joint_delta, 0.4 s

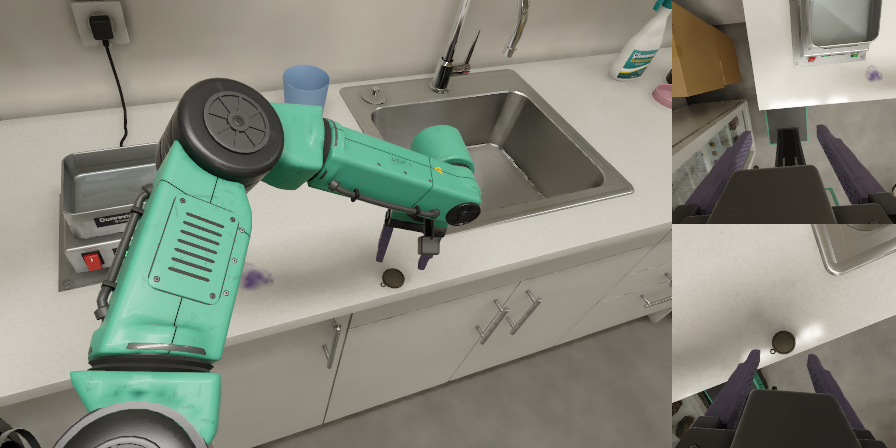R joints 108 17 110 89 74 65 108, 352 -578 70, 5 -2 -100, -47 -88 0, 58. L joints 144 14 -101 85 141 -99 70, 391 -7 374, 0 0 -100, 0 -100 0, 80. Torso joints 830. Camera -20 -260 674, 59 -30 -75, -34 -94 11

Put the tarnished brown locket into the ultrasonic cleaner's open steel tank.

R492504513498512486495500 L499499500498500499500500
